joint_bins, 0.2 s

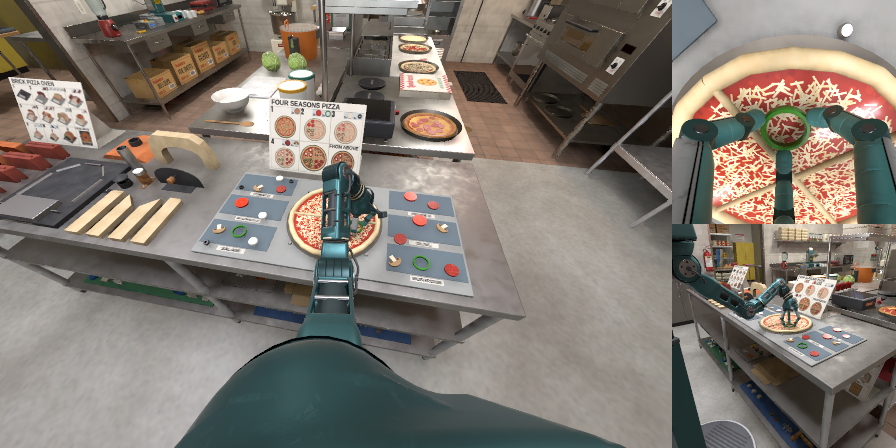R joints 16 44 75 -38 -101 -123, 574 -212 47, 0 0 -100, -6 100 0, 48, tips 0 -30 152, 30 17 152, -28 16 152. Torso joints 626. Base. Head -14 50. Camera 105 -19 656, 62 -16 -77, -25 -97 0

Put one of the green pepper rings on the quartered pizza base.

128 132 132 127 122 123 58 128 128 128 128 128 128 128 128 128 128 128 128 128 128 128
